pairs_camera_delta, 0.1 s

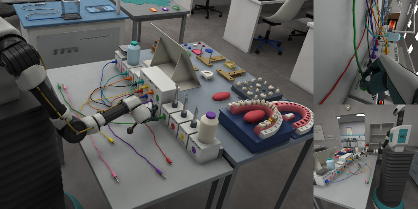R -5 69 1616, 63 35 69, -47 -53 70, 0, tips 16 37 123, 16 54 124, 7 43 71, -10 40 63, -21 39 57. Base. Camera 1022, 9 -82 -57

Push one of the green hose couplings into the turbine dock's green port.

position x=+8 y=-2 z=+1 rotation rx=+0.1 ry=+0.2 rz=-0.1 thumb thumb_x=+3 thumb_y=+24 thumb_z=-11 index index_x=+4 index_y=-23 index_z=-11 middle middle_x=+0 middle_y=+0 middle_z=-3 ring ring_x=+0 ring_y=+0 ring_z=-3 little little_x=+1 little_y=+1 little_z=-2 | base forward=+0 left=+0 turn_left=+0.0
